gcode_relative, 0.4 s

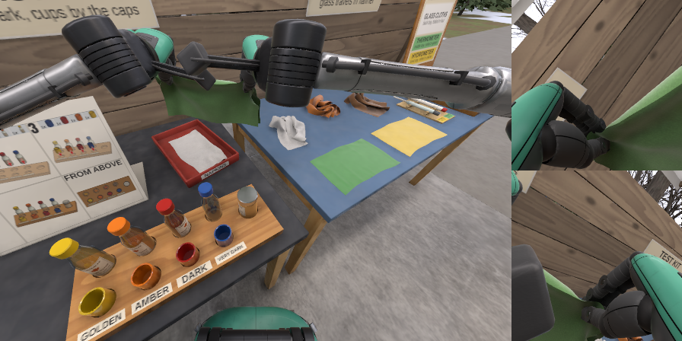R 545 17 304, 59 19 -78, 79 4 61, 0, tips 19 41 125, 24 52 126, 6 46 124, -11 43 56, -22 42 51. L 582 202 307, 61 29 -74, -78 6 -62, 0, tips 16 -40 125, 22 -52 126, 6 -48 126, -10 -42 56, -22 -42 51. Base. Head 0 38. Camera 153 0 448, 68 0 -73, 0 -100 0

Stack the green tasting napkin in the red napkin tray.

T1 G91 G1 X-7.0 Y14.3 Z-0.2 A2.5 B5.2 C-2.7 S0.0
T2 G91 G1 X2.3 Y8.6 Z-0.3 A2.7 B5.1 C-2.7 S0.0
